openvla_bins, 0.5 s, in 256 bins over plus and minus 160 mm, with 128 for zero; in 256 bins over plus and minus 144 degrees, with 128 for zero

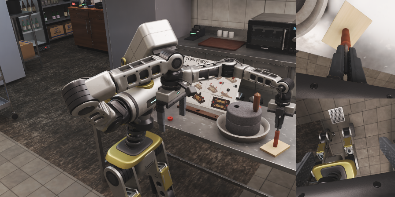R 81 70 966, 6 89 45, -62 38 -68, 110. L 623 129 1388, 6 89 45, 83 21 -52, 7. Base. Camera 1760, -6 -89 -45

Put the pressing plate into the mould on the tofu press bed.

128 128 128 128 128 128 255 122 91 109 128 125 127 0 128 128 128
